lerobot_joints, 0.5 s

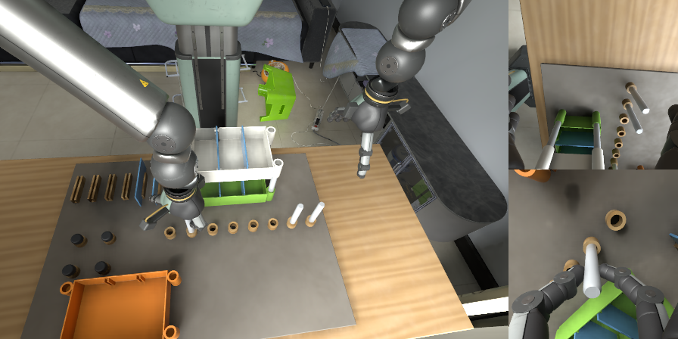R joints 100 9 -130 91 -54 10 -53, 513 -67 864, -3 -3 -100, -71 -70 4, 11, tips 0 -17 145, 23 100 131, 0 12 147, -23 100 131. L joints 117 68 -124 128 -77 2 -33, 399 339 985, 0 0 -100, 100 0 0, 126, tips 0 89 136, 23 -88 138, 0 -88 138, -23 -88 138. Torso joints 788. Base. Camera 778 10 1458, -55 14 -82, 12 99 9
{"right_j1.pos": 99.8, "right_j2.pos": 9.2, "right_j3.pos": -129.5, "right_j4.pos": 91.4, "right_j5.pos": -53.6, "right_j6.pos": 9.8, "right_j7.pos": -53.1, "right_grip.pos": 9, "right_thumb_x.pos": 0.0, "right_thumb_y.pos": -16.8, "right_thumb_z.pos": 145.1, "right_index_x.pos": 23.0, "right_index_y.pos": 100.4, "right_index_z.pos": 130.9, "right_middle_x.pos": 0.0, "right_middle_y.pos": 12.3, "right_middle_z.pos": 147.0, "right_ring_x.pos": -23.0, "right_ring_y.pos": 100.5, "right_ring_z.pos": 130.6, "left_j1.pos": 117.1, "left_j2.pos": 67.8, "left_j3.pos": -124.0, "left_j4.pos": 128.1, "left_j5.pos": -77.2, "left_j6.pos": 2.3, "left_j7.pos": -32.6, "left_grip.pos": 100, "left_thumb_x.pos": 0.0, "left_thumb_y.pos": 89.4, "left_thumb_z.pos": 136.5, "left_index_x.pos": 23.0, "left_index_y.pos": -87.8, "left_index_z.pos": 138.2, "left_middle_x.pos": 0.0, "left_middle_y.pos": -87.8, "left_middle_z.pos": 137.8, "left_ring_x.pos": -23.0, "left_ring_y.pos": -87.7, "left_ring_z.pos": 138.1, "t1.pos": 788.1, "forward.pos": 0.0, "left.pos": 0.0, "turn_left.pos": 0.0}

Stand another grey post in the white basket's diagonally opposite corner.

{"right_j1.pos": 102.0, "right_j2.pos": 10.1, "right_j3.pos": -128.3, "right_j4.pos": 93.2, "right_j5.pos": -55.0, "right_j6.pos": 11.0, "right_j7.pos": -52.5, "right_grip.pos": 0, "right_thumb_x.pos": 0.0, "right_thumb_y.pos": -5.6, "right_thumb_z.pos": 140.9, "right_index_x.pos": 23.0, "right_index_y.pos": 88.4, "right_index_z.pos": 139.6, "right_middle_x.pos": 0.0, "right_middle_y.pos": -5.0, "right_middle_z.pos": 139.7, "right_ring_x.pos": -23.0, "right_ring_y.pos": 88.3, "right_ring_z.pos": 139.5, "left_j1.pos": 117.1, "left_j2.pos": 67.8, "left_j3.pos": -124.0, "left_j4.pos": 128.1, "left_j5.pos": -77.2, "left_j6.pos": 2.2, "left_j7.pos": -32.6, "left_grip.pos": 100, "left_thumb_x.pos": 0.0, "left_thumb_y.pos": 89.9, "left_thumb_z.pos": 135.8, "left_index_x.pos": 23.0, "left_index_y.pos": -87.9, "left_index_z.pos": 137.7, "left_middle_x.pos": 0.0, "left_middle_y.pos": -87.7, "left_middle_z.pos": 137.9, "left_ring_x.pos": -23.0, "left_ring_y.pos": -88.3, "left_ring_z.pos": 137.6, "t1.pos": 788.1, "forward.pos": 0.0, "left.pos": 0.0, "turn_left.pos": 0.0}
